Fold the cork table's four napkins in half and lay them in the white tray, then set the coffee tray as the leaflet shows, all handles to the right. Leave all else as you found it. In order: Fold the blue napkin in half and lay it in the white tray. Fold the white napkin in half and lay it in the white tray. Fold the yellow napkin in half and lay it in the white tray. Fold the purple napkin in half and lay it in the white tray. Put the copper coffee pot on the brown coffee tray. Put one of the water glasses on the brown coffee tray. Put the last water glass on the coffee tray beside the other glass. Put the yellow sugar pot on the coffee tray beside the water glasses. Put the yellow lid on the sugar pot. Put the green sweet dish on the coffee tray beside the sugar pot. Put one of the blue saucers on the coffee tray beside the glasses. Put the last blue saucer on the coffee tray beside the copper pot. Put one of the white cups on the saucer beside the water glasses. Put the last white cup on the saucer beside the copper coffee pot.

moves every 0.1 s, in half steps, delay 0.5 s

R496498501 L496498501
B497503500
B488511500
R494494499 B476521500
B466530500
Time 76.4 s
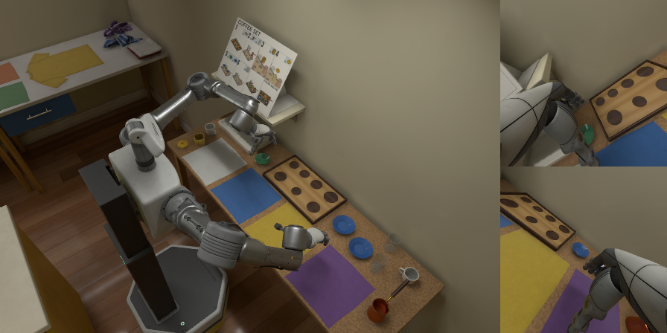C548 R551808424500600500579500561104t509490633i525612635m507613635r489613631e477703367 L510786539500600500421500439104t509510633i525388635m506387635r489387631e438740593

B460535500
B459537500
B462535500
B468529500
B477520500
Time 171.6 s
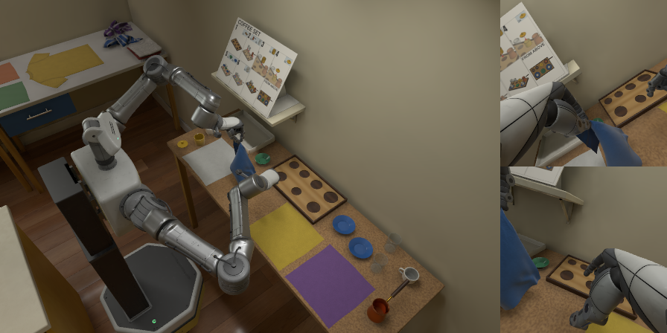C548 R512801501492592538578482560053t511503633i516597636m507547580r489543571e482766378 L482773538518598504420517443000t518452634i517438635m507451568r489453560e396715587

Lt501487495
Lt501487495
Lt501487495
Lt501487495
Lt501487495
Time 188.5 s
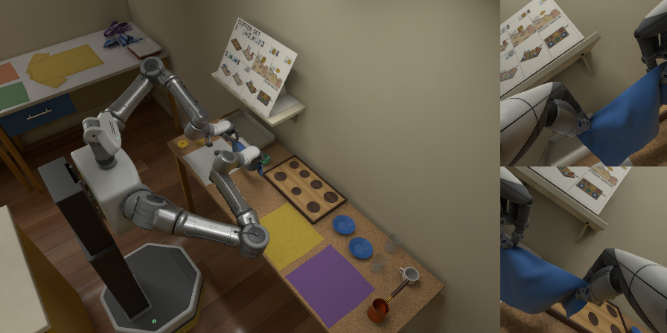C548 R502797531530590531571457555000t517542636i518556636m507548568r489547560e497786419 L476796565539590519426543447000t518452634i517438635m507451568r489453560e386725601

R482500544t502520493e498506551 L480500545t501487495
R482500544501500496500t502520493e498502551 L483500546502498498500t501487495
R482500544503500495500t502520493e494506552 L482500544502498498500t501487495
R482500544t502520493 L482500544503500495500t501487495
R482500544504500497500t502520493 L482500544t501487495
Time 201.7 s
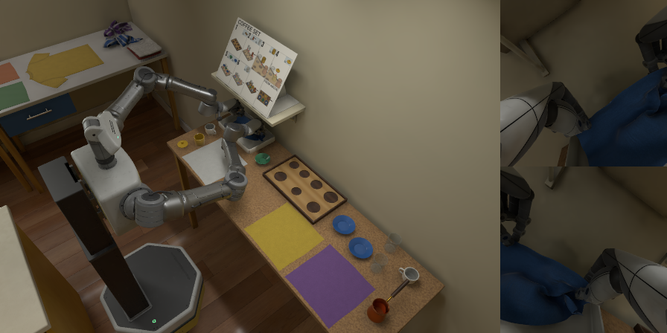C548 R506826612535588534570452553000t517542636i518556636m507548568r489547560e477796491 L481824646545586524430551450000t518452634i517438635m507451568r489453560e365748619

R476478480t502520493 L475468478t501487495
R476478480t502520493e507490497 L475468478502500500500t501487495
R475480478498502502500t502520493 L475468478t501487495
R473480477t502520493 L475470476t501487495
R471482477496500503500t502520493 L475470474t501487495
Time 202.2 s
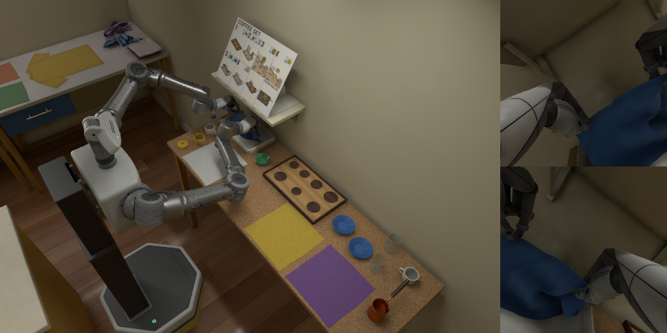C548 R500820607535588532570453554000t517542636i518556636m507548568r489547560e479795489 L475815641547585525431553451000t518452634i517438635m507451568r489453560e357742620

R475482478t502520493 L475472476t501487495
R478484480t502520493 L478476480500500498500t501487495
R482488483t502520493 L483480485t501487495
R488492488498500502500t502520493 L488484488t501487495
R492494491t502520493 L492488491t501487495
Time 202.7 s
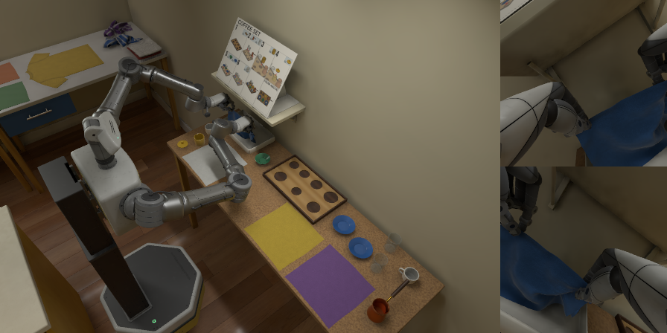C548 R493815602534589531571454554000t517542636i518556636m507548568r489547560e481794487 L468807636548584526431554451000t518452634i517438635m507451568r489453560e350736620

Rt502520493 Lt501487495
Rt502520493 Lt501487495
Rt502520493 Lt501487495
Rt502520493 L499498496t501487495
Rt502520493 Lt501487495
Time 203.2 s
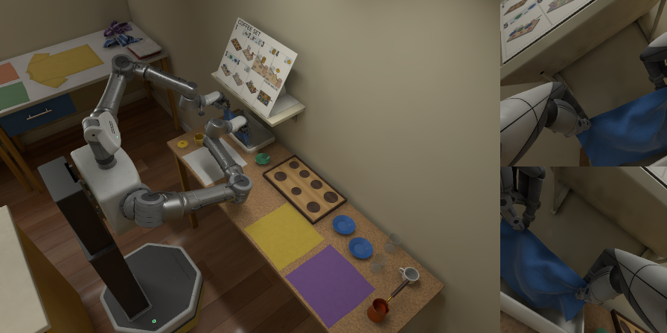C548 R487812598533590530571456555000t517542636i518556636m507548568r489547560e482794486 L462801632548584526432554451000t518452634i517438635m507451568r489453560e344733620

Rt502520493 Lt501487495
Rt502520493 Lt501487495
Rt502520493 Lt501487495
Rt502520493 Lt501487495
Rt502520493 Lt501487495
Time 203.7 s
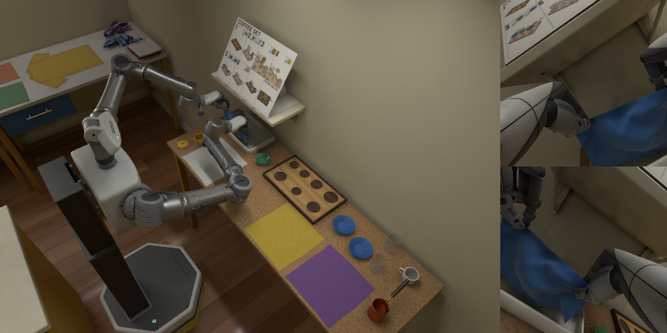C548 R487811597532590529571457555000t517542636i518556636m507548568r489547560e482794486 L462801631548584525432554451000t518452634i517438635m507451568r489453560e343732620

Rt502520493 Lt501487495
R502494498t502520493 L504498499502500500500t501487495
R504490499t502520493 L507498503t501487495
R509494502t502520493 L509506504t501487495
R511502506t502520493 L507516505t501487495
R514510508502500498500t502520493 L509522504t501487495
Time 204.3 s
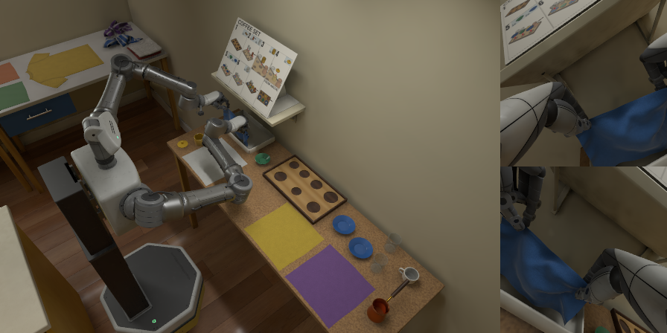C548 R487811597532590529571457555000t517542636i518556636m507548568r489547560e482794486 L462801631548584525432554451000t518452634i517438635m507451568r489453560e343732620

R514514508t502520493e498500502 L511522506t501487495
R516514507500500500500t502520493 L514520508t501487495
R518512509t502520493 L516518511500500502500t501487495
R516512511500500502500t502520493 L519516513t501487495e532504496
R516510511t502520493 L519516513t501487495e532506496
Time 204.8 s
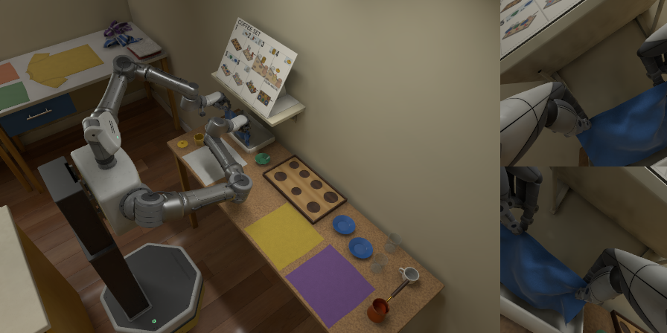C548 R489811599532590529571457555000t517542636i518556636m507548568r489547560e482793486 L464804633548584526432555451000t518452634i517438635m507451568r489453560e345734621

R518510511500500502500t502520493 L519514513500500502500t501487495e526514499
R516512511t502520493 L516516511498500502500t501487495e526516499
R516512509500500500500t502520493 L516518511t501487495
R516512507t502520493 L516520509t501487495
R516514509500500500500t502520493 L516520509500500500500t501487495
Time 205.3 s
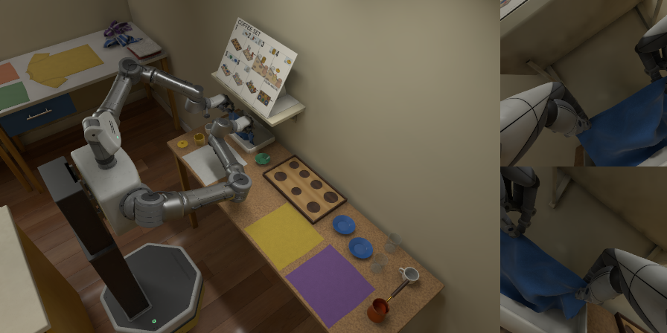C548 R494816602532590529572457555000t517542636i518556636m507548568r489547560e481793487 L469810637548584526431554451000t518452634i517438635m507451568r489453560e351737621

R516516509t502520493 L514518509t501487495
R514514509t502520493 L514520509500500502500t501487495
R514514509t502520493 L514520511t501487495
R514514509t502520493 L516520511t501487495
R516514507500500500500t502520493 L516518509498500500500t501487495
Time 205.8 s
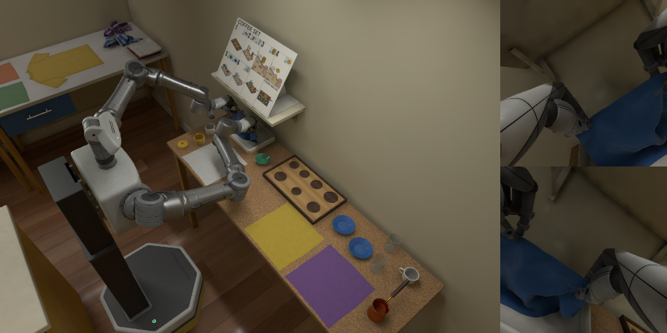C548 R499819605532591528572458555000t517542636i518556636m507548568r489547560e480794489 L474815640546585525431552451000t518452634i517438635m507451568r489453560e356741620

R516514507t502520493 L514518509t501487495
R514514509t502520493 L514520509t501487495
R514514509t502520493 L514520511500500502500t501487495
R516514509500500502500t502520493 L516520511t501487495
R516514507t502520493 L516518509t501487495
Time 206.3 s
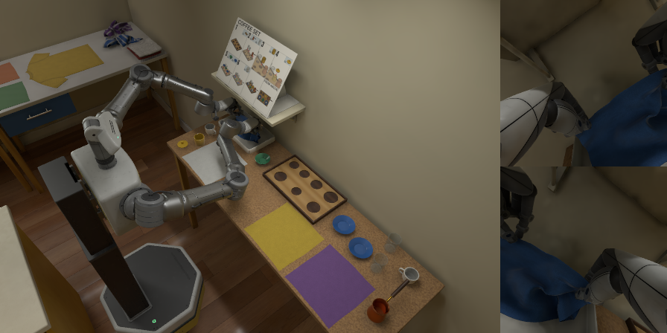C548 R503824609531591528572458555000t517542636i518556636m507548568r489547560e478795491 L478822644545586524430551451000t518452634i517438635m507451568r489453560e362745620

R514514508t502520493e489496514 L514518509500500500500t501487495
R512512508t502520493 L514518508t501487495
R511510506t502520493 L511514506500498500500t501487495
R509508502t502520493 L509510502t501487495
R506504501t502520493 L505506503500500502500t501487495
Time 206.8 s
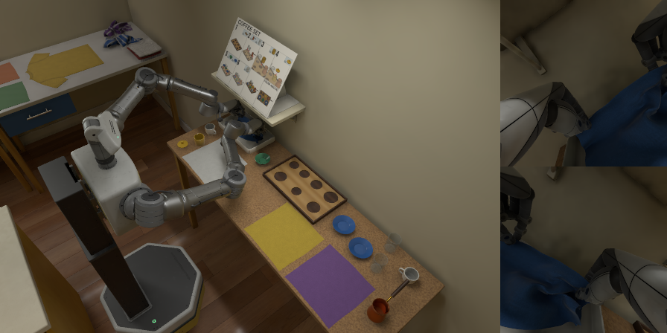C548 R507829612530591527573459555000t517542636i518556636m507548568r489547560e476796494 L482828648544587524429550450000t518452634i517438635m507451568r489453560e367749618

R502502500t502520493 L502502500t501487495
Rt502520493 L500498498500500500500t501487495
Rt502520493 Lt501487495
Rt502520493 Lt501487495
Rt502520493 Lt501487495
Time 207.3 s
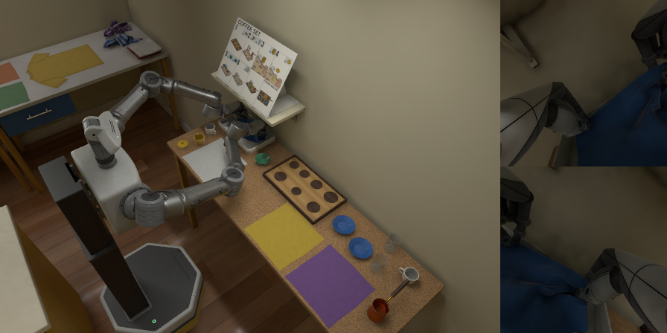C548 R511832615530591528572459555000t517542636i518556636m507548568r489547560e473795496 L486832650544587523429549449000t518452634i517438635m507451568r489453560e372753617

Rt502520493 Lt501487495
Rt502520493 Lt501487495
Rt502520493 Lt501487495
Rt502520493 Lt501487495
Rt502520493 Lt501487495
Rt502520493 Lt501487495
Rt502520493 Lt501487495
Rt502520493 Lt501487495
Rt502520493 Lt501487495
Rt502520493 Lt501487495
Rt502520493 Lt501487495
Rt502519493 Lt501487495
Rt501512495i501491496m500499502r500499502 Lt500494497i501509497m500500502r500501502
Rt499499498i499504499m500499506r500497507 Lt498507499i500499499m500501504r500503507
Rt498490499i498516501m500499511r500499507 Lt497516500i499492500m499502510r500501507
Rt498488499i498516500r500498508 Lt497517501i499490501m500501506r500501506
Ri499511500m500500505 Lt498511501m500500503r500501505
Rt499496500i500503499 Lm500500502
hold
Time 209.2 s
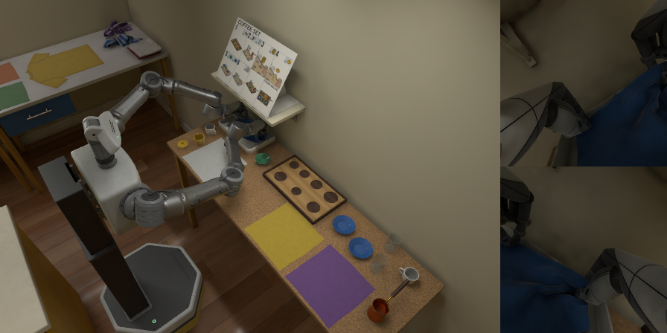C548 R511833615531591528572459555000t517542635i518556636m507548569r489546562e473795497 L486833650543587523429549450000t518453634i517438635m507451569r489454562e373754617

Lm500500502
Lm500500502
Lm500500502
hold
hold
R502496500 L502496498498500500500
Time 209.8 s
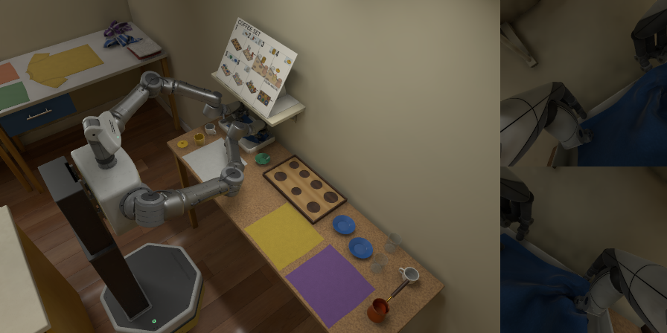C548 R511833615531591528572459555013t515530634i517571635m507547580r489543571e473795497 L486833650543587523429549450013t515470635i516429636m507453578r489456571e373754617

R506494501 L504492499496500503500
R509492502498498500500 L504486499
R511490502 L502482500
R507484503 L500482500
R505480503 L500480500
R504478501 L499478496
R502478498 L497480494
R499476494502500500500 L495480493
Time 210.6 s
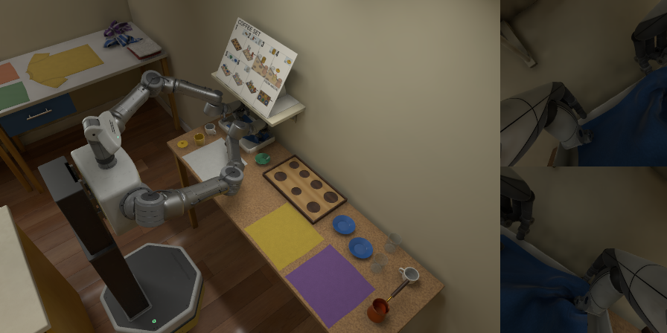C548 R512832616530591527572459556013t515530634i517571635m507547580r489543571e473795498 L487832650542588522428547449014t515470635i516428636m507453580r489456571e374752616

R497478493 L495480493502500498500
R494480491502500498500 L494482491
R490480492502500498500 L492484491
R492480491 L490482492502500498500
R492480491502500498500 L490484490
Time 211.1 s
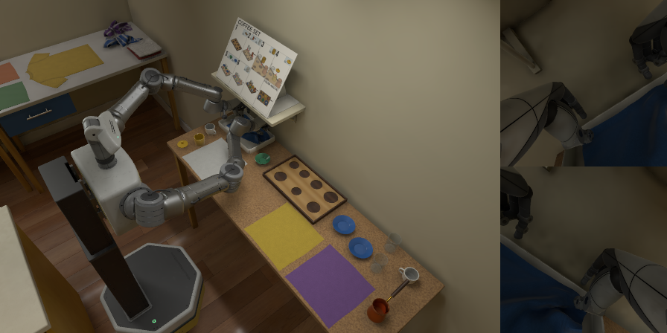C548 R513828617530591527572460556013t515530634i517571635m507547580r489543571e473792499 L487827651542588522428547449014t515470635i516428636m507453580r489456571e374748616

R493482493 L492486491
R495486493 L495486493502500500500
R497488493502500500500e504492501 L495490495
R497490494 L497492494
hold
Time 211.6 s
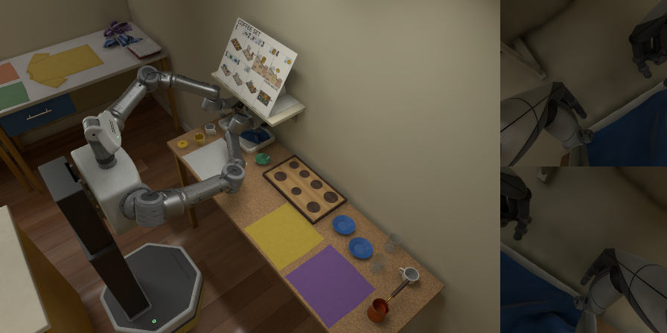C548 R512823616531591528572458556013t515530634i517571635m507547580r489543571e475791497 L485822649544587523429549449014t515470635i516428636m507453580r489456571e370746617

hold
hold
R489496488t500496500i500504501 L491496487t500502500i500498500
R481492475t499493500i500508501 L481492477498500500500t499505500i500494500e496486499
R473490465498502502500t498490500i499510500 L471488467498500502500t499509500i500491500e490480500
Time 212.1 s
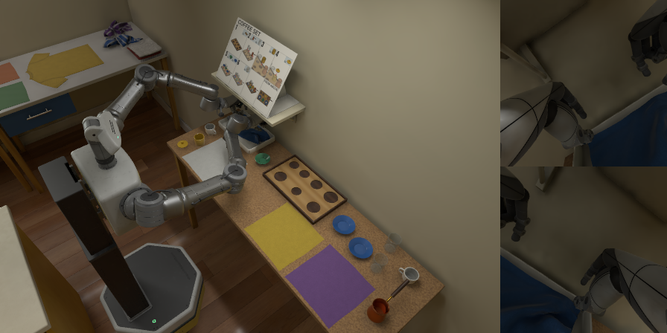C548 R511820615532590530571456555013t515530634i517571635m507547580r489543571e477790496 L484820648544587523429550450014t515470635i516428636m507453580r489456571e368744617

R465488458t498489500i499511500 L465484458497500505500t499510500i500490500e482478501
R460488451498500502500t499491500i500509500 L460486453497500507500t499511499i500490499
R456488450499500504500 L458486451497500507500
R455486448 L457486449495500507500i500496500
R455488448497500505500e515504475 L457486449495500507500t500501500
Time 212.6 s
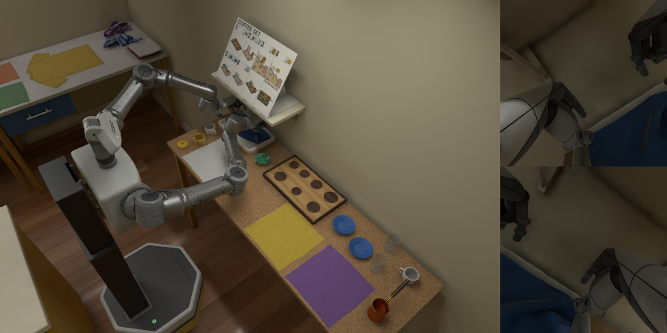C548 R508819612532590530571456555021t514525634i517577636m507547580r489543571e478790494 L481819646544587523429549449019t515474635i517424636m507453580r489456571e367742617

R455486448e515500475 L457486449495502507500
R457488447497502505500 L457488447495502507500
R457490447 L457490447497500507500
R457492445497500505500 L457494447495500507500
R457498445495500507500e508508480 L461498446494500509500e491480496
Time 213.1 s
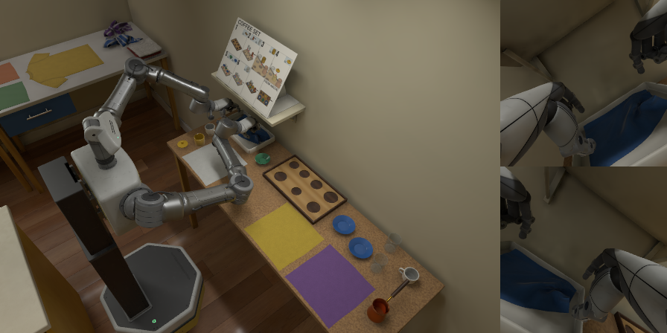C548 R497816599530591529572458555037t513515634i516588636m507547580r489543571e483794485 L470816633540590520427544448037t513486634i516412635m507453580r489456571e358736618

R457504447492500510500 L461504448492500512500e498478492
R461508446490500512500 L463510448491500514500
R463514446489500514500 L465514446489500514500
R463518446487500515500 L467518445489500514500
R463520446487500515500 L467520447491502516500
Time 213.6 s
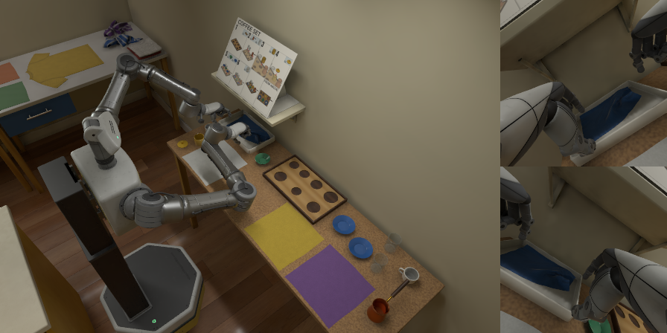C548 R485813585527592528574462556037t513514634i516588636m507547580r489543571e486796477 L458814620535592517424538447037t513486634i516412636m507453580r489456571e351730619

R463522448489502514500e499516484 L465520448491502516500
R465520448489502514500 L465520448489500514500
R465522448487500515500 L468522449489500516500
R466526450485500515500 L468526451489500516500
R469534455487500515500 L473532456491500514500e522502498
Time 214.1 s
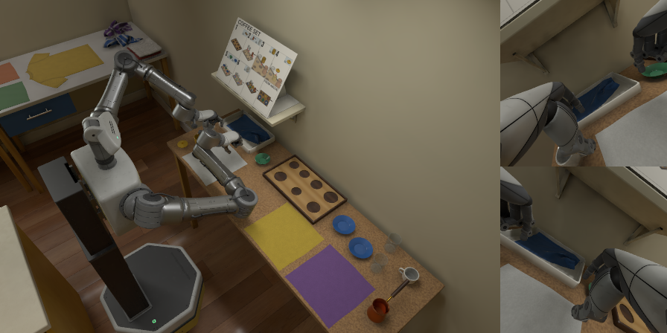C548 R474817571516597520577476558037t513514634i516588636m507547580r489543571e487800472 L448818606524597508421524444037t513486634i516412636m507453580r489456571e349726617

R475540464490500512500 L477540464492500512500e528512499
R485546476493500507500 L488544478494500509500e525522503
R494544489495500505500 L494544491e525526503
R497536496497500505500 L497534496498500502500e521522502
R498526498 L500524498498500502500
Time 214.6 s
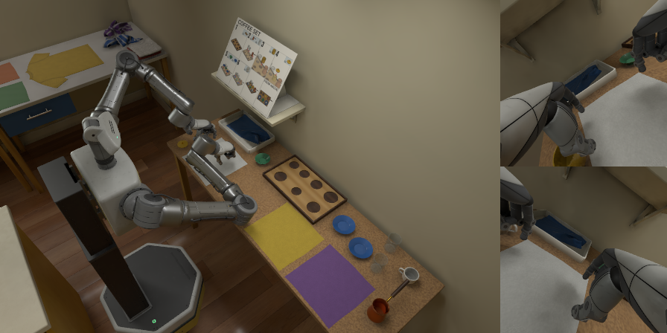C548 R464824558503600509580492560037t513514634i516588636m507547580r489543571e486805467 L438825592510600499418508443037t513486634i516412636m507453580r489456571e352725617

R500512498 L500512498
R500502498
hold
hold
hold
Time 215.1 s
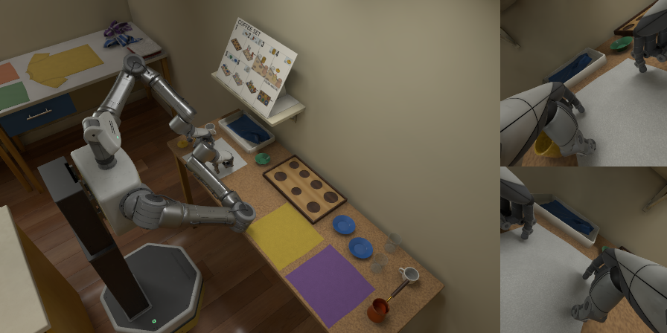C548 R461835553496600504580500560037t513514634i516588636m507547580r489543571e484812463 L436836588504600495418500442037t513486634i516412636m507453580r489456571e358730617

hold
L500498500
R498498500
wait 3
R499500496
R500502498 L499504496
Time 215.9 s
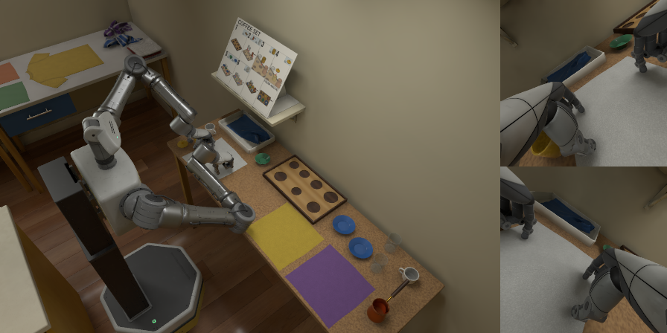C548 R461836554496600504580500560037t513514634i516588636m507547580r489543571e484813462 L436837589503600495418500443037t513486634i516412636m507453580r489456571e359731617

R500504498 L499508496
L500508498
R500502498 L500508498
R500504498
R500506498
R500508500
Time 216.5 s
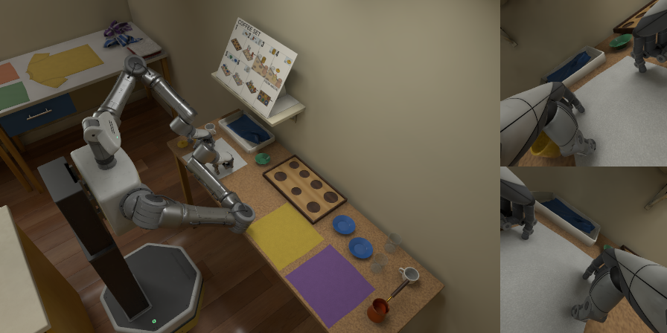C548 R461837554496600504580500560037t513514634i516588636m507547580r489543571e484813462 L436837589503600495418500443037t513486634i516412636m507453580r489456571e359732617

hold
R500508498
hold
hold
hold
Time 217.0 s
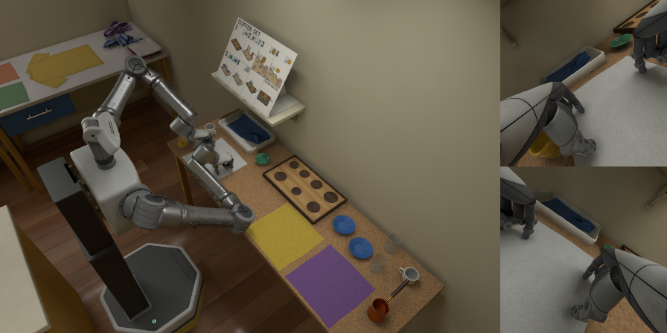C548 R461838554497600505580500560037t513514634i516588636m507547580r489543571e484813462 L436838589504600495418500443037t513486634i516413635m507453580r489456571e359732617

Lt500499501
R500506498 Li500499500
hold
Lt500501500i500501500
Ri500501500 L498508498t500496499i500506500m500500499r500500499
Lt500491499i501510499m500500497r500500497
Rt501505500i500497500 Lt500486498i501515498m500500496
Rt501508500i500493500 Lt501486498r500500497
R500508498t502510500i500490500 Lt501485498i501512498m500500497r500500497
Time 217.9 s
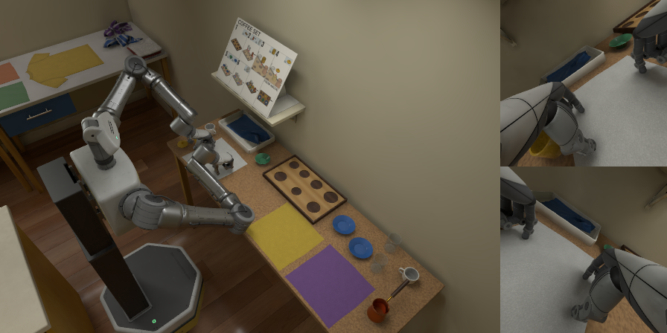C548 R461838554497600505580500560037t513514634i516587636m507547580r489543571e484814462 L436838589503600495418500443037t513486634i516413635m507453580r489456571e359732617

Ri500492500 L502504500t501484498i501508499m500500497r500500497
Rt500503499i501496499 Lt501485499i501506500m500500497r500500497
Rt500509499i501490499m500500498r500500498 L502504500t501487499i501506500m500500497r500499497
R500506498t501515498i502485498m500500496r500500497 L500506500t500488498i500506499m500500497r500499497
Rt501515498r500500497 Lt501486498i500506499m500500497r500499497
Rt501514498i501487498m500500497r500500497 Lt501486498i500505499m500499497r500499498
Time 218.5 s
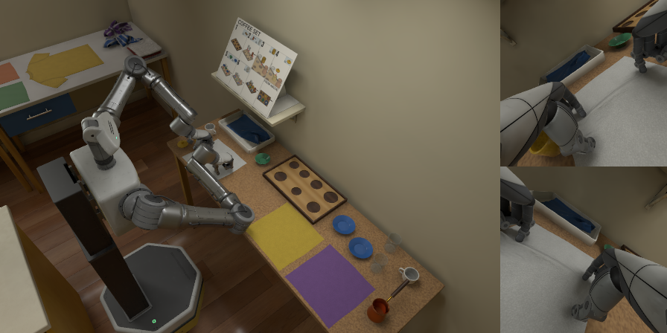C548 R461838554496600505580500560034t513516634i516584636m507547580r489543571e484814462 L435838588503600494418499443026t513482633i517427633m507453575r489456567e359732617

R500506500t501513498i500492498m500500497r500500497 Lt500489498i500504499
Rt500512498i500494499m500500497r500500497 Lt500489498i500504499m500498499r500498499
R502506500t500511498i500495499m500500497r500501497 Lt500490498i500503500
R500500500500500500500t500510498i500496499m500500497r500501497 L500500500500500500500t500492499i500501501
Rt500510498i500496499m500500497r500501497 Lt500492498i500501500
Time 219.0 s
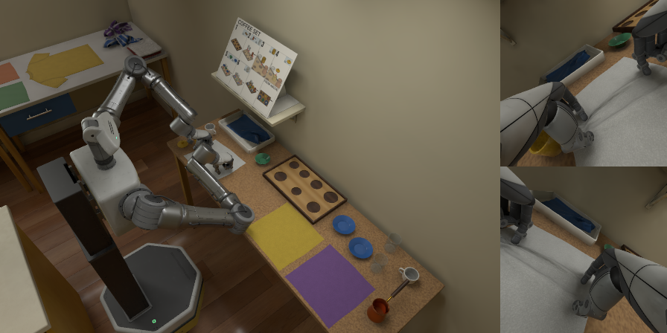C548 R461838553496600504580500560020t514523633i518571634m507547576r489543568e484814462 L435838588503600494418499443010t515471633i518437632m507453570r489455562e359732617

Rt500507499i501496500m500501497 Lt500494499i500502500
Rt499504500i500496500r500501498 Lt500495499i500503500
Rt499504499i500496499m500501498r500501499 Lt499496500
Rt499503500i500497500r500502499 Lt499498500
Rt499500501i500500501 Lt499500501i500501500
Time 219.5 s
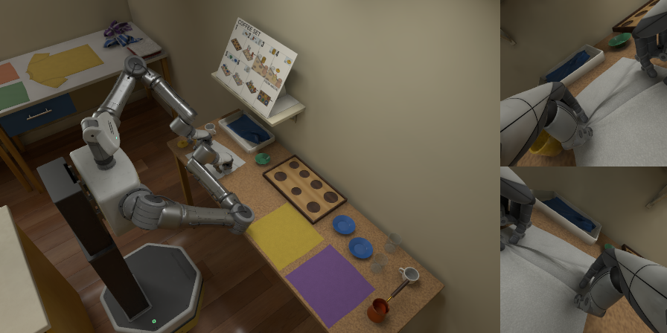C548 R460838554496600504580501560002t516536632i518561632m507547571r489544563e484814462 L435838588503600494418499443001t516463632i518441632m507451568r489453560e359732617

Rt499497501i500502501m500500501 Lt499502501i500499501m500501501r500501501
Rt499498501i499503501m500500502r500499501 Lt499503501i500498501m500501503r500501502
Rt499498501i499503501m500500503r500499503 Lm500501504r500502503
Rt499497501m500499504r500498504 Lm500501504r500502504
Ri499502501m500499505r500499504 Lt499503501i499498501m500501504r500501504
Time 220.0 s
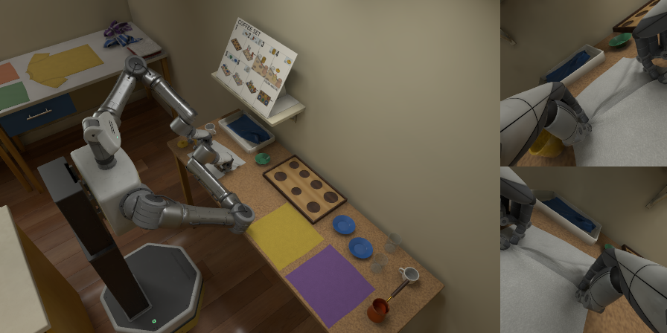C548 R460838554496600504580501560000t517542632i518558633m507548567r489546560e484814462 L436838588503600494418499443000t517459632i518442633m507451568r489453560e359732617

Rt499496501i499503501m500499504r500499504 Li499497501m500500504r500501503
Rm500500504 Lr500500503
Rr500499503 Lm499500503
Rt499497501m499500503 Lr500500502
R500498498t499496501i499504501 Lt500499500i500501500
R500496498t498491501i499510501m500500502r500500502 Lt500495499i501505499m500500499r500500499
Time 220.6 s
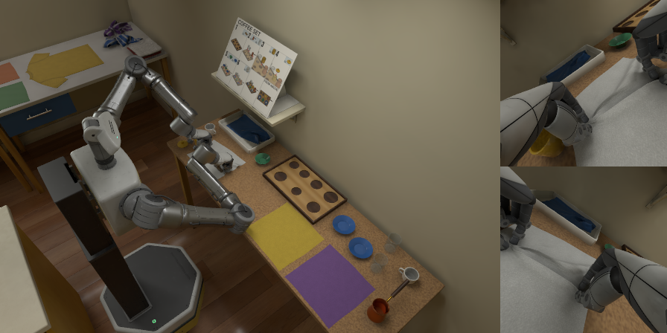C548 R460838554496600504580501560000t517539633i518560634m507547572r489545564e483814462 L436838588503600494418499443000t517461633i518441634m507453573r489456565e359732617

R500492498t498485501i499517501m500500502r500500502 Lt501490497i502509497m500500497r500500497
R502490500t497485500i499517500m500500502r500500502 Lt501489496i502510496
R504490501 Lt500489497m500500497r500500497
R505492503i500505500r500500501 Lt501490497m500500497r500499497
R507494505t500499500 Lt501490497m500500497r500499497
